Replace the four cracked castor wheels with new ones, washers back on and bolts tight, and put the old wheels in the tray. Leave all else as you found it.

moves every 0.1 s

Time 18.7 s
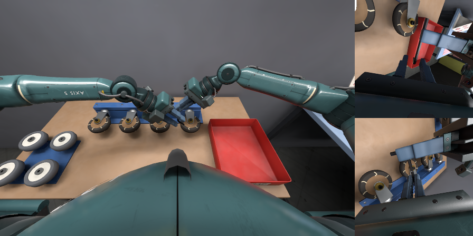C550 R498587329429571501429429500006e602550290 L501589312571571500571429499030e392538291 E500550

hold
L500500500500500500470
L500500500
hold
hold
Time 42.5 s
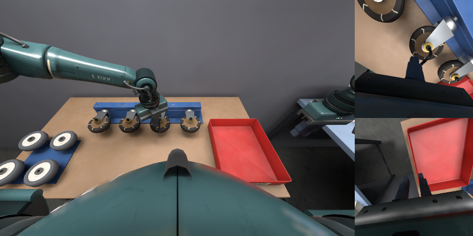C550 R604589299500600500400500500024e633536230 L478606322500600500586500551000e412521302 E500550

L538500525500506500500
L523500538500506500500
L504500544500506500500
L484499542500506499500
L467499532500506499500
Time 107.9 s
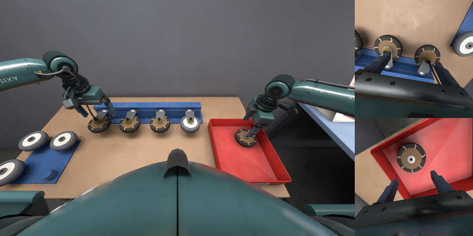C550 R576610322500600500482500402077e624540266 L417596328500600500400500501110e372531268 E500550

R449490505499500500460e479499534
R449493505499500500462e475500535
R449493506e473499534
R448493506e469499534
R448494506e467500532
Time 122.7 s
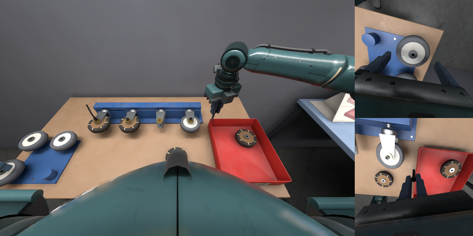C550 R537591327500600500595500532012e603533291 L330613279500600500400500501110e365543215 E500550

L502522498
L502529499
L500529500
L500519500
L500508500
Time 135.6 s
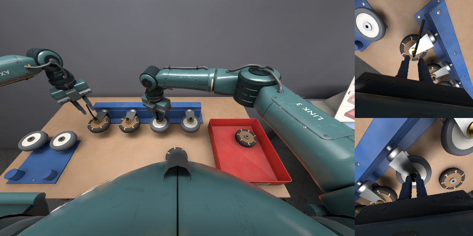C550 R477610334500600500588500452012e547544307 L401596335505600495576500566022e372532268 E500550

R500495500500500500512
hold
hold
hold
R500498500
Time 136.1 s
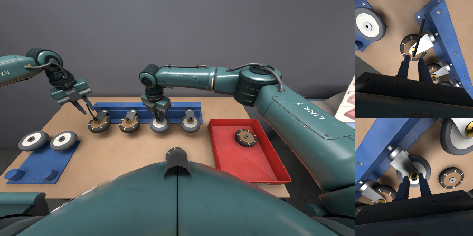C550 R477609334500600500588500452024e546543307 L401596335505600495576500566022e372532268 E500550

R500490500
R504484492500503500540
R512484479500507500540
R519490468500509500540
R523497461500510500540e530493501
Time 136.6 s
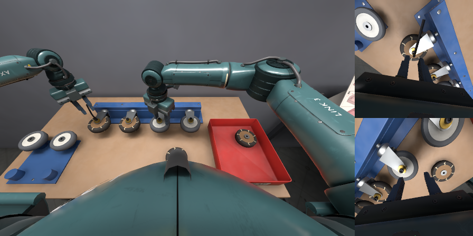C550 R482602324500600500582500443055e554540307 L401596335505600495576500566022e372532268 E500550

R524504458500510500540e530498499
R523509457500510500540e528502498
R522515459499510500540
R521523463499510499533
R518531469499510500500
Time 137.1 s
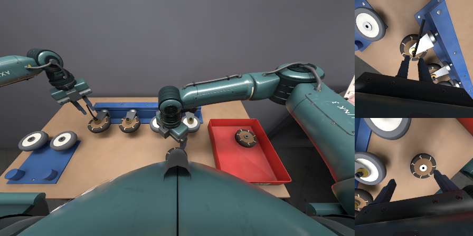C550 R494610303500600501570501429100e568542306 L401597335505600495576500566022e372532268 E500550

R514539475499510500500
R509532483500508500500
R504516492
hold
hold
hold
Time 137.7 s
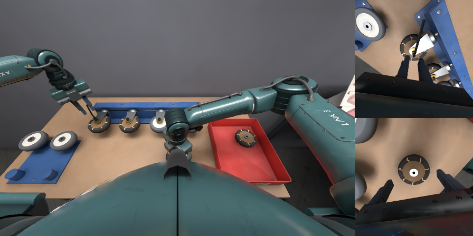C550 R497621296500600500563500423110e571550305 L401597335505600495576500566022e372532268 E500550

R499515500
R498531499
R498536499
R499531500
R500519500
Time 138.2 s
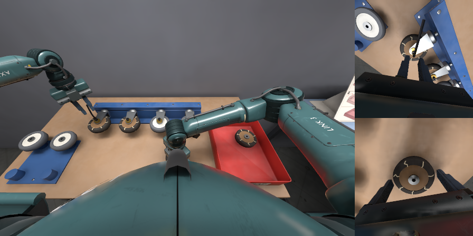C550 R497635296500600500564500423110e569557303 L401597335505600495576500566022e372532268 E500550

R500508501500500500500
hold
R500500500
R500499500500500500476
hold
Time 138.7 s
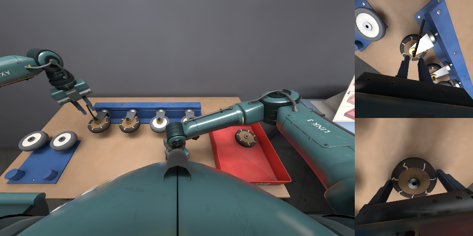C550 R497637296500600500564500423108e569559303 L401597335505600495576500566022e372532268 E500550

R500500500
hold
hold
hold
L499508500501500501500
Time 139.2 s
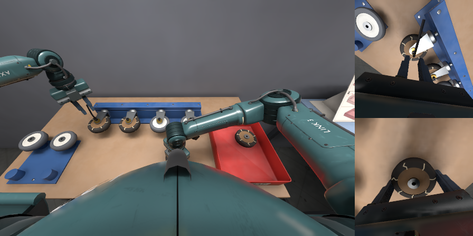C550 R497637296500600500564500423099e569559303 L401597335505600495576500566022e372532268 E500550

L499516501
L500519500
L500518500
L500513500
L500506500
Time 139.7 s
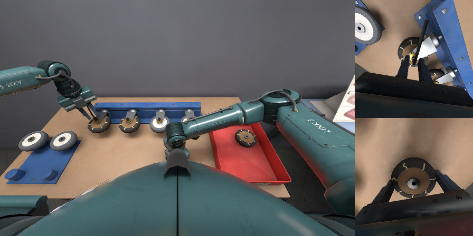C550 R497637296500600500564500423099e569559303 L401605335504600496576500565022e372535268 E500550

hold
hold
L500500500500499500478
hold
hold
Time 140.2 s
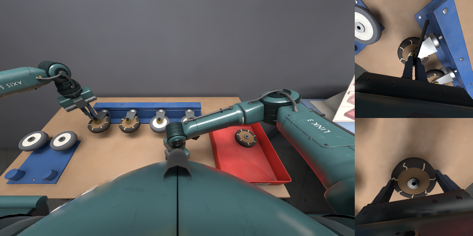C550 R497637296500600500564500423099e569559303 L401606335504600496575500566006e372535268 E500550

hold
hold
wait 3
R506480502500504500500 L500498499501500501500
R513459505500508500500e517474503 L500496499502500502500
R520452509500510500500 L500494499503500503500
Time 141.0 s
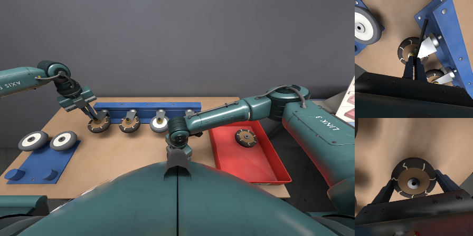C550 R499628297500600500559500419099e572553304 L401605334503600498575500566005e372535268 E500550

R526455510500510500500 L503493499503500503500
R529458512500510500500 L515486500501499502500
R531460513500510500500 L528478501500497501500
R535468515500510499500 L541484501500497500500
R540477517500510499500 L549494500500497499500
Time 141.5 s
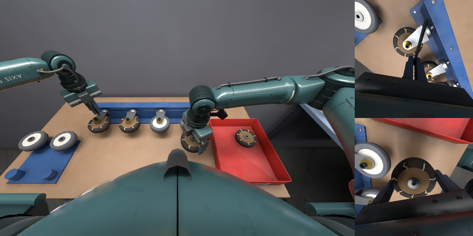C550 R516606304500600500542500409099e590540299 L412597335499600500573500569005e374532271 E500550

R544488519500509500500 L552500500500496500500
R547497520500509500500e537494474 L552500500500496500500e519494526
R547503520500510500500e533497474 L552500500500496499500
R547507520500510500500e529501474 L552500500500496499500
R546511520500510500500e524503476 L552501500499496500500
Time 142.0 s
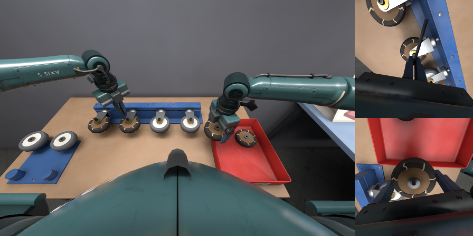C550 R541605315500600500525500403099e610539285 L440598334500600500567500574005e385531285 E500550

R544515519500509500500 L552500500500496500500
R535526515500506500500 L551500500500497500500
R524536510 L551500500500497499500
R512540506 L552500500500496499500
R503539503 L548500500500496500500
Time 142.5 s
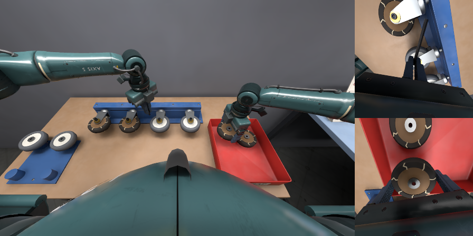C550 R558621321500600500516500401099e615544278 L469598334500600500562500578005e403530299 E500550

R499537500 L529500500
R499534500e494511505 L510500500
R499523500
R499510500500500500510
hold
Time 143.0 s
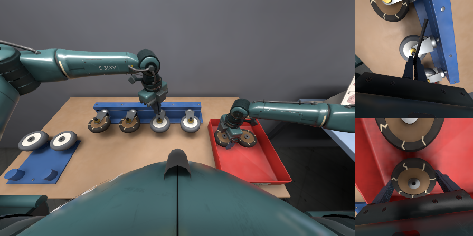C550 R558635322500600500516500401103e613550280 L477597334500600500561500580005e410530302 E500550

hold
R500500500
hold
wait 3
R500497500
R500484500
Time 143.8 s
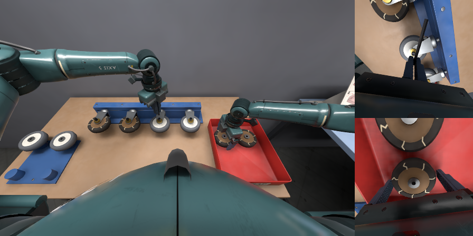C550 R558634321500600500516500401109e613550280 L476597334500600500561500579005e410530302 E500550

R500469500
R500463499
R501462499
R507461496
R515461493
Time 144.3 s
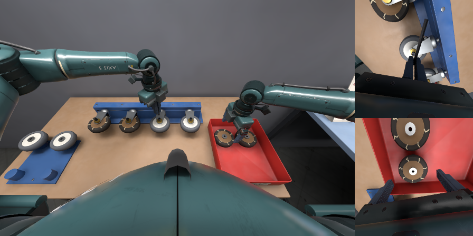C550 R560614320500600500516500401109e617542276 L476597334500600500561500579005e410530302 E500550

R526469487
R534476484e522488466
R538481482e521490462
R538482481
R538482481
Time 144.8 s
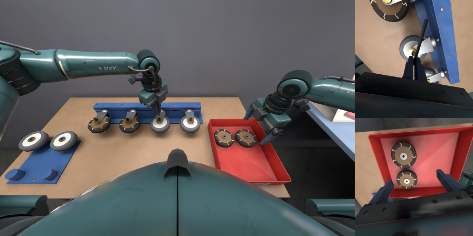C550 R579601311500600500516500401109e628537257 L476598334500600500561500579005e410531302 E500550

R538482482
R539482482
R538482482
R539481482
R537483483
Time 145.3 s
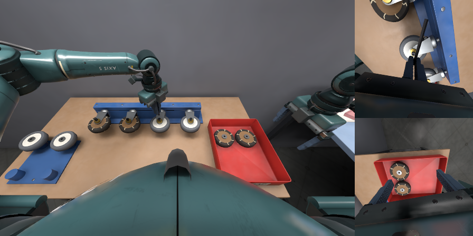C550 R600591301500600500516500401109e632537235 L476598334500600500561500579005e410531302 E500550

R522490489
R507497496
hold
hold
L499509501498506497500
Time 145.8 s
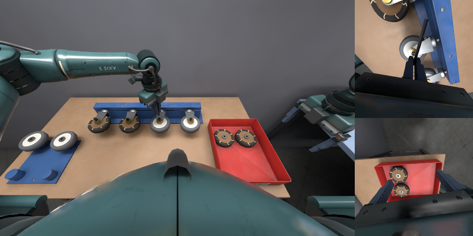C550 R603589299500600500516500401109e633537230 L476598334500600500562500579005e410531302 E500550

L498517501496510494500
L497517502495507493500
L499511501496503494500
L500506500497501497500
L500503500
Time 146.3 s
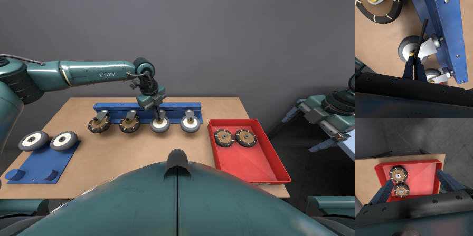C550 R603589299500600500516500401109e633537230 L476605334509599492569500573005e407537301 E500550

L499501501500498500500
L498501502501497500500
L498501500506501501500
L499501498511504502500
L500501500504500506500
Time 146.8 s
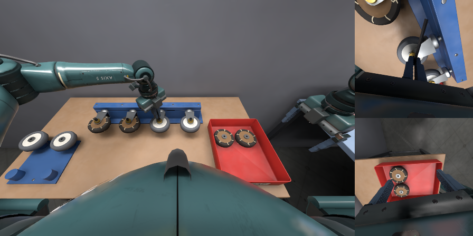C550 R603589299500600500516500401109e633537230 L476605334508600501569494572005e405536300 E500550

L501500502495496510500
L501502501497501507500e516493507
L500503500504507501500
L499502500505503499500
L499502500502497500500
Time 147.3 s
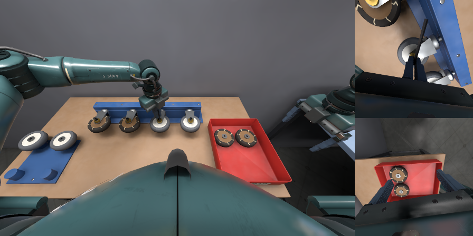C550 R603589299500600500516500401109e633537230 L476605334500600500571499571005e410533303 E500550

L499502500500496501500
hold
hold
L500502500500500500511
hold
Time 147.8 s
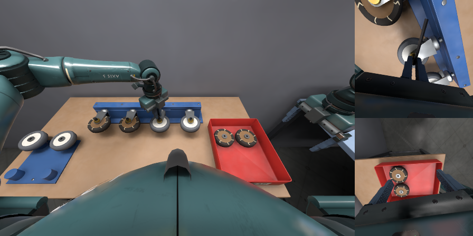C550 R603589299500600500516500401109e633537230 L476605334500600500569500573014e410533302 E500550

L500502500
hold
L500497500
L500481500
L496468499500500500484
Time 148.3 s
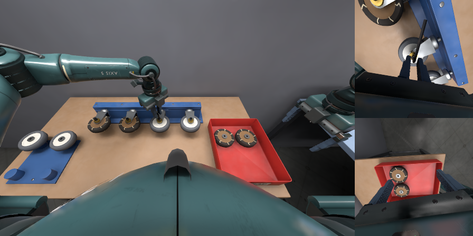C550 R603589299500600500516500401109e633537230 L476600334500600500569500573015e410532302 E500550

L478477494
L460497492
L461517503
L472527516
L489520524
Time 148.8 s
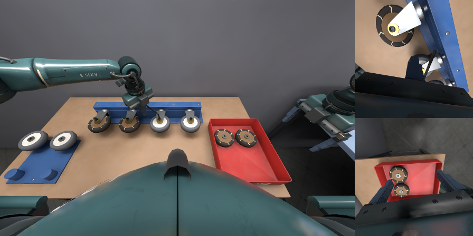C550 R603589299500600500516500401109e633537230 L460604337500600500569500573000e398533296 E500550

L503507525
L512501523
L516500521
L521500519
L526499516
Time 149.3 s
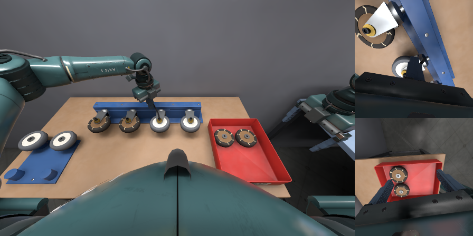C550 R603589299500600500516500401109e633537230 L468605349500600500569500573000e409535302 E500550

L533500508
L539500497
L541500483
L536500470e514496504
L523500459e501492500
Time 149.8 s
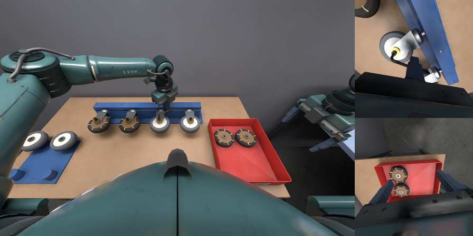C550 R603589299500600500516500401109e632537230 L487605340499600500569500573000e422536306 E500550

R500500500 L509501452
L490501455
L474500462
L461501478499499500500
L455501495
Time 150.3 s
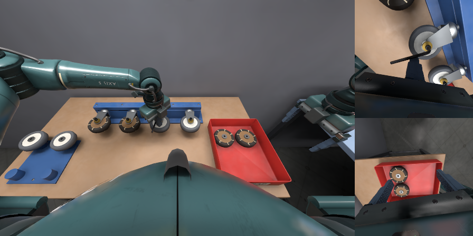C550 R603589299500600500516500401109e633537230 L476606322500600501568500573000e408533302 E500550

L458500516
L467500533
L486500543500500500500
L505500545
L525500537
